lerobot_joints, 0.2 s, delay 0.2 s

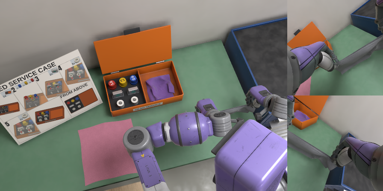R joints 106 95 -101 142 45 -63 66, 361 -316 140, 1 0 -100, 99 -14 2, 0, tips 16 41 122, 23 54 124, 6 52 123, -10 43 56. L joints 90 5 -86 114 36 -103 91, 388 -119 140, 2 0 -100, -99 14 -2, 0, tips 15 -41 123, 22 -55 125, 4 -56 125, -13 -50 122. Torso joints 494. Base. Camera 69 255 1300, 39 -13 -91, -38 -93 -3
{"right_j1.pos": 105.6, "right_j2.pos": 95.2, "right_j3.pos": -101.3, "right_j4.pos": 142.0, "right_j5.pos": 45.1, "right_j6.pos": -62.9, "right_j7.pos": 66.2, "right_grip.pos": 0, "right_thumb_x.pos": 16.3, "right_thumb_y.pos": 41.3, "right_thumb_z.pos": 122.3, "right_index_x.pos": 23.3, "right_index_y.pos": 53.6, "right_index_z.pos": 124.4, "right_middle_x.pos": 6.2, "right_middle_y.pos": 52.2, "right_middle_z.pos": 123.5, "right_ring_x.pos": -9.9, "right_ring_y.pos": 42.8, "right_ring_z.pos": 56.0, "left_j1.pos": 89.9, "left_j2.pos": 5.2, "left_j3.pos": -85.8, "left_j4.pos": 114.0, "left_j5.pos": 36.2, "left_j6.pos": -102.7, "left_j7.pos": 91.1, "left_grip.pos": 0, "left_thumb_x.pos": 15.3, "left_thumb_y.pos": -40.8, "left_thumb_z.pos": 123.0, "left_index_x.pos": 21.7, "left_index_y.pos": -55.0, "left_index_z.pos": 125.2, "left_middle_x.pos": 3.6, "left_middle_y.pos": -55.9, "left_middle_z.pos": 125.3, "left_ring_x.pos": -12.8, "left_ring_y.pos": -49.5, "left_ring_z.pos": 121.8, "t1.pos": 493.9, "forward.pos": 0.0, "left.pos": 0.0, "turn_left.pos": 0.0}

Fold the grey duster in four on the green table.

{"right_j1.pos": 105.6, "right_j2.pos": 95.1, "right_j3.pos": -101.2, "right_j4.pos": 141.9, "right_j5.pos": 45.5, "right_j6.pos": -63.0, "right_j7.pos": 66.0, "right_grip.pos": 0, "right_thumb_x.pos": 16.3, "right_thumb_y.pos": 51.9, "right_thumb_z.pos": 118.3, "right_index_x.pos": 21.9, "right_index_y.pos": 47.1, "right_index_z.pos": 121.7, "right_middle_x.pos": 5.8, "right_middle_y.pos": 48.5, "right_middle_z.pos": 121.4, "right_ring_x.pos": -9.9, "right_ring_y.pos": 42.8, "right_ring_z.pos": 55.9, "left_j1.pos": 89.9, "left_j2.pos": 5.3, "left_j3.pos": -85.7, "left_j4.pos": 114.1, "left_j5.pos": 36.3, "left_j6.pos": -102.8, "left_j7.pos": 91.1, "left_grip.pos": 0, "left_thumb_x.pos": 17.2, "left_thumb_y.pos": -53.7, "left_thumb_z.pos": 117.9, "left_index_x.pos": 20.5, "left_index_y.pos": -44.9, "left_index_z.pos": 121.2, "left_middle_x.pos": 4.3, "left_middle_y.pos": -51.4, "left_middle_z.pos": 123.1, "left_ring_x.pos": -12.8, "left_ring_y.pos": -49.9, "left_ring_z.pos": 121.8, "t1.pos": 493.8, "forward.pos": 0.1, "left.pos": -0.2, "turn_left.pos": 0.0}
